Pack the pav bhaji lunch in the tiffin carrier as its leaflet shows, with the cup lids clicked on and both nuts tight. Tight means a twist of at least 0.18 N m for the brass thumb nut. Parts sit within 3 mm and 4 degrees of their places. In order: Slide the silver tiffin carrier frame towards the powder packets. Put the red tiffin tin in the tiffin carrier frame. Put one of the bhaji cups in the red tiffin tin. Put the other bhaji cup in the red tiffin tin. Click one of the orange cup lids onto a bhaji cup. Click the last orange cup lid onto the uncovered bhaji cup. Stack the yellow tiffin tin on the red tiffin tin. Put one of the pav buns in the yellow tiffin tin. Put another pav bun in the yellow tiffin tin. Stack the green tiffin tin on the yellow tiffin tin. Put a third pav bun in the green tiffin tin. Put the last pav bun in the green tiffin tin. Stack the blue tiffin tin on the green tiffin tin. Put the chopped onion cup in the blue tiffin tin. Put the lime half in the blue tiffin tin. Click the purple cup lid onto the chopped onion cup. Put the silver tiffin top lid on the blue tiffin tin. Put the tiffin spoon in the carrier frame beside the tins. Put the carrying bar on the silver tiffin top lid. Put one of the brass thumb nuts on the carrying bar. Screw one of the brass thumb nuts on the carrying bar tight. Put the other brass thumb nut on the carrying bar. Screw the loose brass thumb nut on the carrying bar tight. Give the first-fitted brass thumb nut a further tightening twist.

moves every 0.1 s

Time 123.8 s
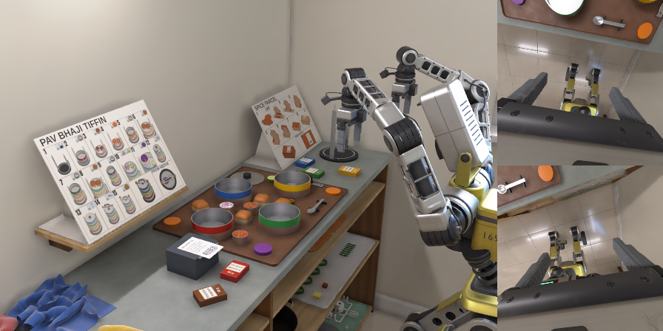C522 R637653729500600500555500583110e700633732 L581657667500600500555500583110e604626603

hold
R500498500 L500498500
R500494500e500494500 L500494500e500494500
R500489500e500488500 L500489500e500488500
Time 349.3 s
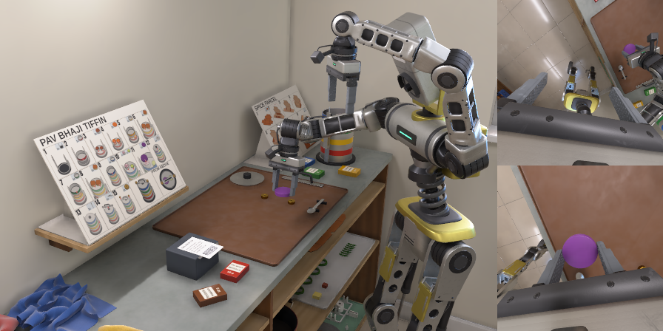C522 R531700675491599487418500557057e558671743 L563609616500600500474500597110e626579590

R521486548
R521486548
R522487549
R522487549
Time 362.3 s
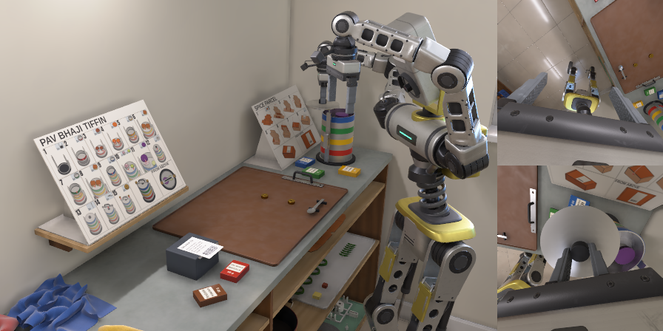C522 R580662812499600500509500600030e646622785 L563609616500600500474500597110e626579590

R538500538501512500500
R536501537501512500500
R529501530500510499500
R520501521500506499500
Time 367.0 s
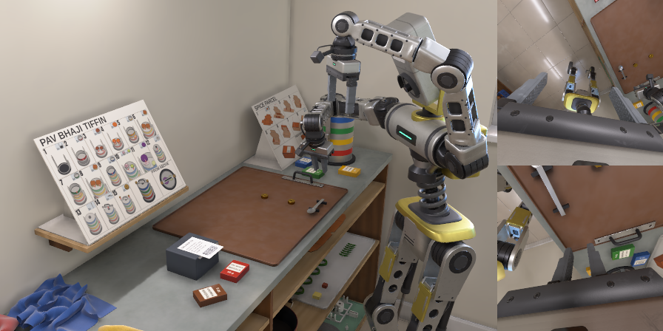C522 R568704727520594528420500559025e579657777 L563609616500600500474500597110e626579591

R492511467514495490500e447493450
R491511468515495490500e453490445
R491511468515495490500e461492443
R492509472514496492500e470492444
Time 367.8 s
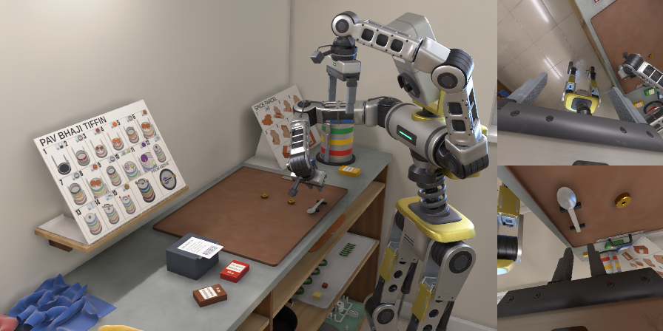C522 R561711704535570562413499549025e553653739 L563609616500600500474500597110e626579590

hold
hold
R501512500e499500496
R501524500e498500493
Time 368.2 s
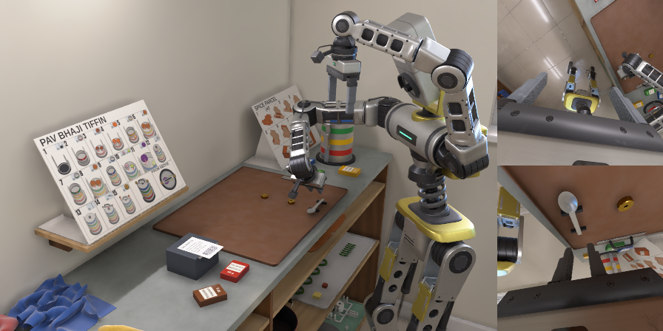C522 R562715704535571562413500549025e552652738 L563609616500600500474500597110e626579591

R501530499500501500500e497499489
R501530499e497499488
R500523500499500500500e498500491
R500516500e499500495
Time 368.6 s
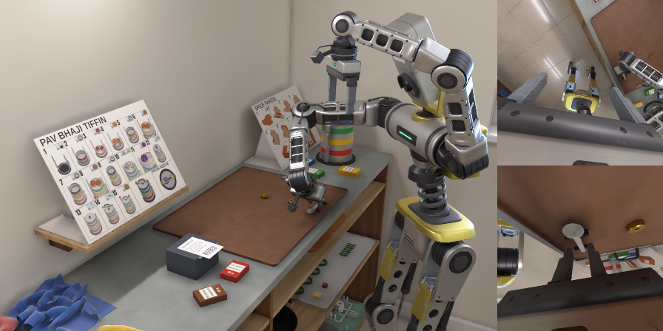C522 R562726704536571561413500550025e551652733 L563609616500600500474500597110e626579591

R500511500e499500495
R500508500e500504498
Re500502499
hold
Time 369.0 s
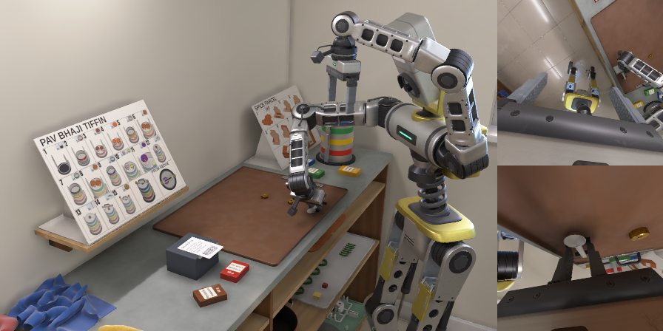C522 R562729704535571561413500550025e551653732 L563609616500600500474500597110e626579590

hold
R500500500500500500474
hold
hold
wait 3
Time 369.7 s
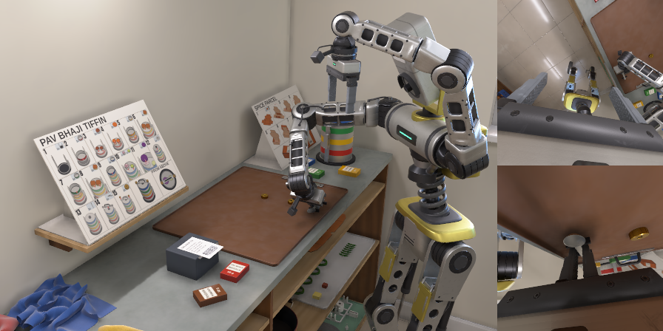C522 R562729704535571561413500550010e551653732 L563609616500600500474500597110e626579590

R500484500
R501467502499501501500
R502460508495504503500
R503462514491507505500
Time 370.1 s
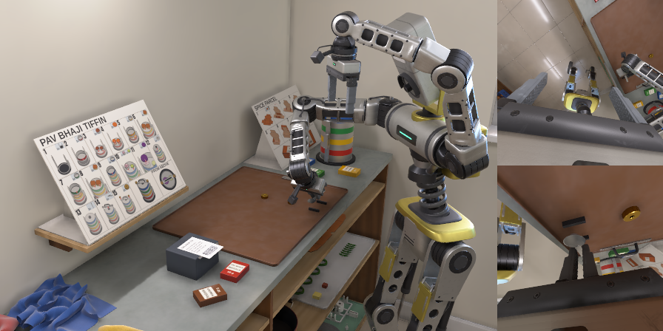C522 R562718706535574558415500552010e552646739 L563609616500600500474500597110e626579590

R504471518488510508500
R504481521487511509500
R503488522487511510500
R503492521488512511500
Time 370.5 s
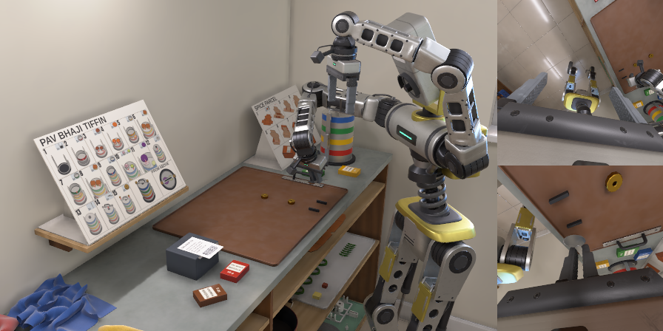C522 R564708714531588536424500565010e564640762 L563609616500600500474500597110e626579590

R503493522489514511500
R503493523490517511500
R504493524492521510500
R503492525493524510500
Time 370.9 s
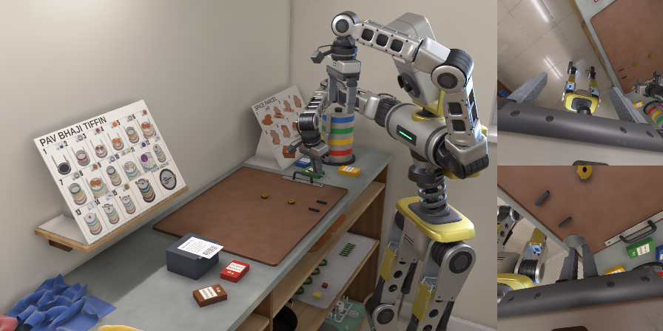C522 R565705725522597514444500583010e584642781 L563609616500600500474500597110e626579590

R503492526495527510500
R503492526497529509500
R503492525498530508500
R503492525499532507500e543515509
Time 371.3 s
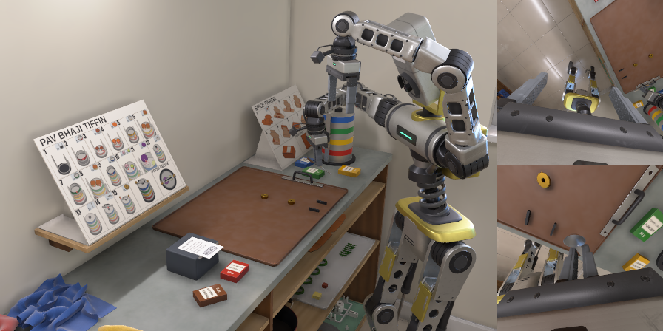C522 R566701735512599502479500598010e607648791 L563609616500600500474500597110e626579590

R503492525500533506500e538516505
R503492524501532505500e533513503
R503493524502533504500e528510501
R503493524502533504500e525511499
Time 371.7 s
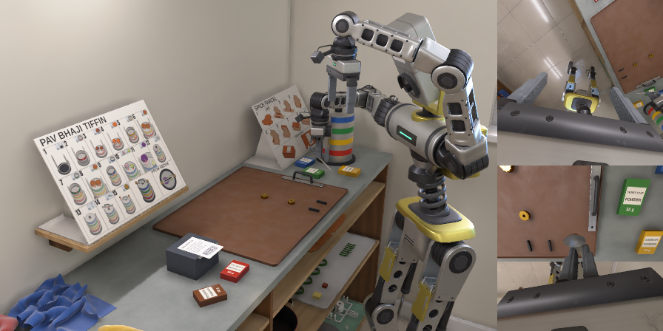C522 R568698747502600499535500593010e623654792 L563609616500600500474500597110e626579591

R503492524502533504500
R504493525503533503500e523498500
R504493525504533503500e520489500
R504492525504534503500e517487499
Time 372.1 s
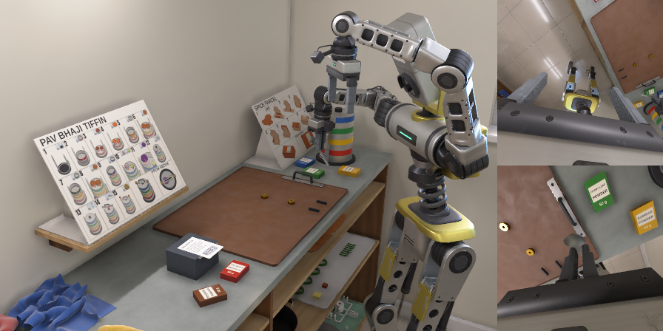C522 R570694758497600504577500564010e633654792 L563609616500600500474500597110e626579590

R504492525504534502500e516487500
R504492526505533502500e511484499
R505492527506533501500e511482500
R505492527506532501500e509482498
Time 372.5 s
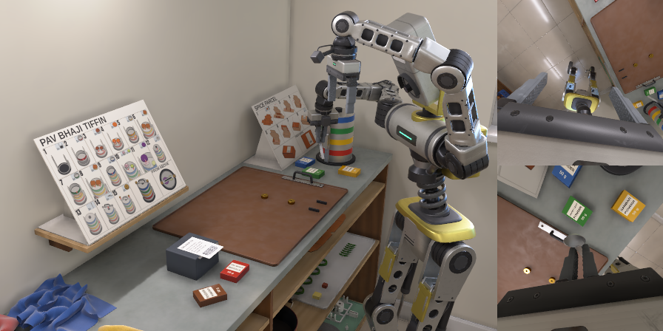C522 R571691768497599512597500523010e638647791 L563609616500600500474500597110e626579591

R506492529508531500500e504477498
R507491530510529499500e502473498
R507490530511526498500e500473498
R508489531512523497500e496473497
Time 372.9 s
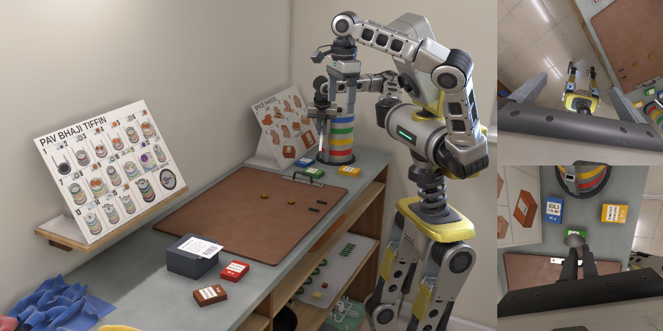C522 R575686783507596526596500473010e639636790 L563609616500600500474500597110e626579591

R508489532514519495500e492473497
R508489532515516493500e488472496
R508490530515513492500e486475496
R508489530515510492500e485475494
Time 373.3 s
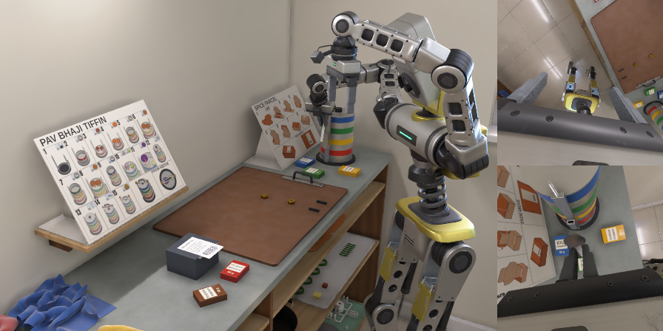C522 R578682795523589540587500450010e635624789 L563609616500600500474500597110e626579590

R508489529514508491500e483475493
R507489527513508491500e481477493
R506491522511506492500e483481493
R504494516508504494500e486485494
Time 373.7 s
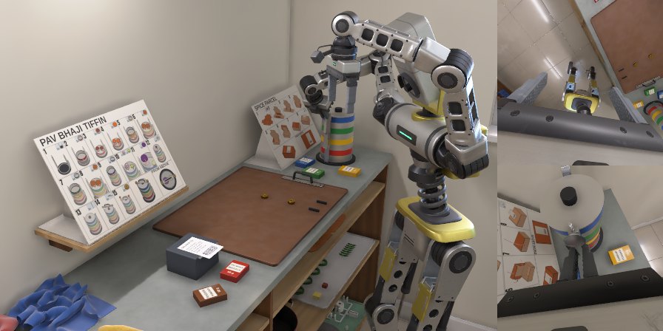C522 R582677809542573554579500439010e627614786 L563609616500600500474500597110e626579590

R502497508504502497500e492492496
hold
hold
hold
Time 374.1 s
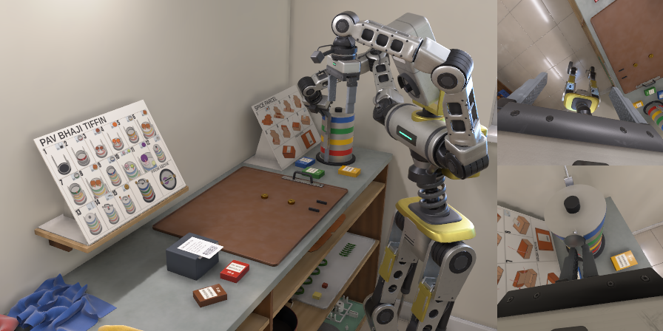C522 R582676811545570556578500437010e625612785 L563609616500600500474500597110e626579591

R503506504
R506511507
R504509505
R501506502
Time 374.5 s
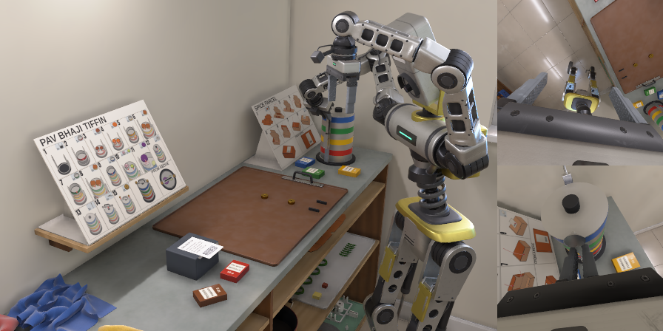C522 R584680813545570556578500437010e625612785 L563609616500600500474500597110e626579591

hold
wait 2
R500500499
R500501499
R500502499500501501500
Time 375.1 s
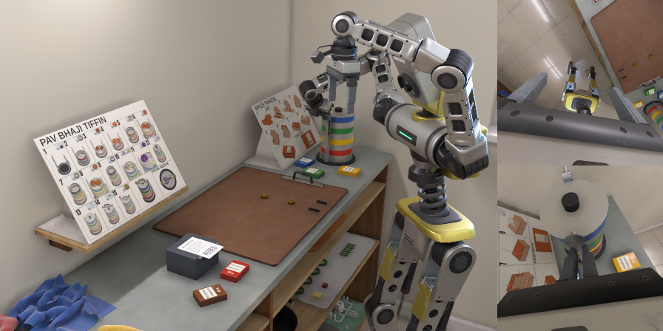C522 R584681813545570556578500437010e625613785 L563609616500600500474500597110e626579591

R500504500
R500505500
R500505500
R500503500
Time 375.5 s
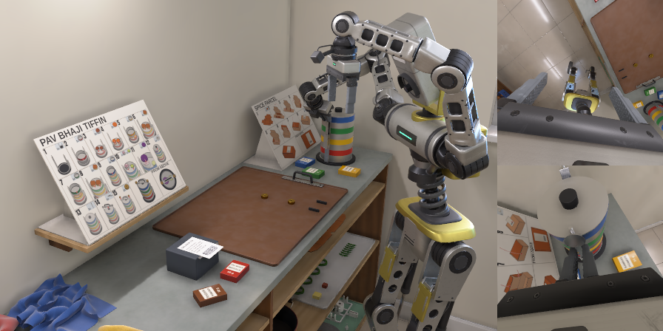C522 R584683812544571555577501437010e625613785 L563609616500600500474500597110e626579591

hold
hold
R500509500
R500518500
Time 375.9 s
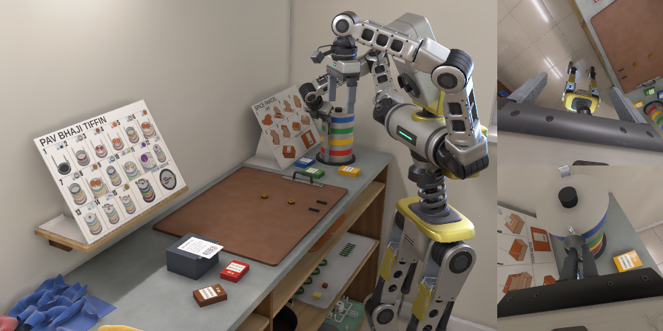C522 R584684812544571555577501437010e624614785 L563609616500600500474500597110e626579591

R500521500
R500520500
R500516500
R500512500
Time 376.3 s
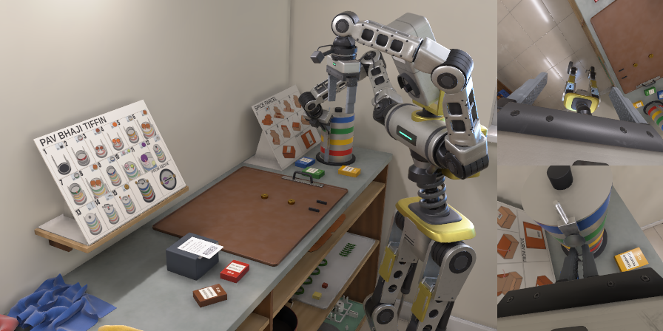C522 R584693812545570555577501437010e621617787 L563609616500600500474500597110e626579591

R500510500
R500507500
R500504500
hold
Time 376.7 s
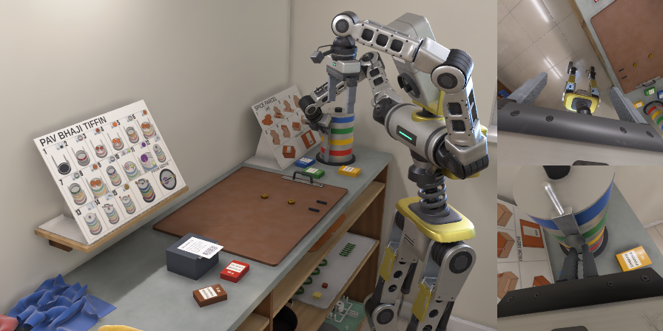C522 R584696813544571555577501437010e620618787 L563609616500600500474500597110e626579591

hold
hold
R500500500499500500524
hold
R500500500500500500500
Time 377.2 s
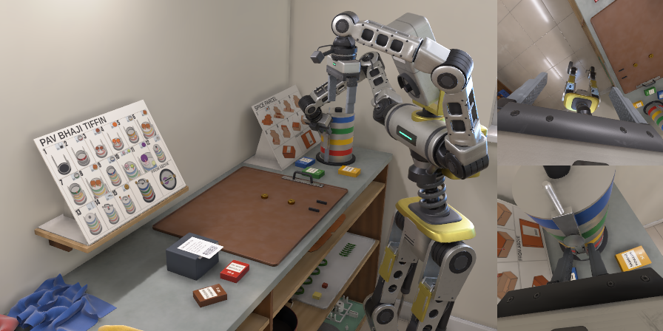C522 R584696812544571555577500437034e620618787 L563609616500600500474500597110e626579591

hold
hold
hold
hold
